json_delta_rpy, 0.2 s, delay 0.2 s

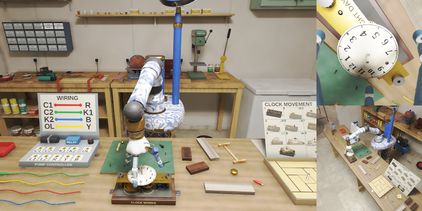R 670 -20 108, 8 8 -99, 36 -93 -5, 142, tips 0 -82 146, 71 41 147, -71 41 147. Base. Camera 1315 72 651, -93 -3 -38, -3 100 0

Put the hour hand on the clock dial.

{"arm": {"position": {"x": -0.3, "y": 0.2, "z": 1.4}}}
